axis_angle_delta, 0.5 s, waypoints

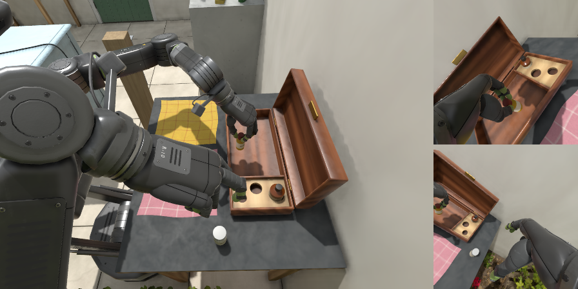R 479 -220 357, 0 0 -100, 100 0 0, 96, tips 15 -12 123, 24 105 124, 6 106 125, -10 40 66, -22 38 60. L 580 64 131, 3 -1 -100, -93 38 -3, 11, tips 16 -31 125, 24 -57 125, 6 -58 126, -10 -43 56, -22 -41 51. Base. Camera 518 -359 670, -2 59 -81, 100 -1 -4

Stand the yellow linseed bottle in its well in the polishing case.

right position: 0.0 -0.1 0.0; thumb: 0.0 0.0 0.0; index: 0.0 0.0 0.0; middle: 0.0 0.0 0.0; ring: 0.0 0.0 0.0; little: 0.0 0.0 0.0
left position: -0.5 -16.3 -0.8; rotation: -0.02 0.00 -1.00 12.5; gripper: 0.0; thumb: 0.0 -1.6 -0.5; index: -0.1 0.6 -0.2; middle: 0.0 1.0 -0.5; ring: 0.0 0.0 0.0; little: 0.0 0.0 0.0
base: 0.0 0.0 0.0
